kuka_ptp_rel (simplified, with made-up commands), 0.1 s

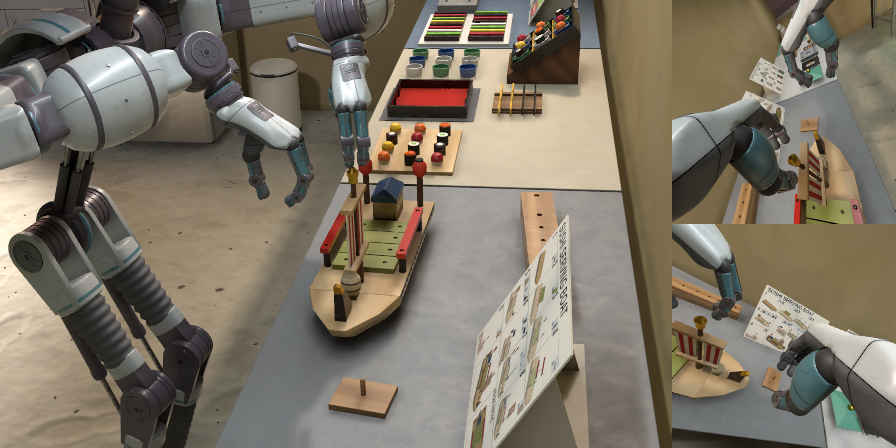R joints 130 78 -95 137 -111 79 -115, 558 -302 340, 0 0 -100, 100 -7 0, 36, tips 21 30 153, 34 86 155, 9 86 154. L joints 117 34 -85 116 80 -59 26, 618 -96 335, 4 -3 -100, -50 86 -4, 50, tips 22 -23 153, 34 -93 154, 9 -93 154. Torso joints 487. Base. Camera 1179 -1624 1000, -33 83 -45, 94 34 -6

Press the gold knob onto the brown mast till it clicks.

R: PTP_REL {A1 -0.10, A2 -0.04, A3 -0.08, A4 0.01, A5 -0.09, A6 -0.03, A7 0.07}
L: PTP_REL {A1 0.19, A2 2.65, A3 0.35, A4 1.61, A5 0.80, A6 -0.32, A7 0.00}
L: GRIP(50.1)
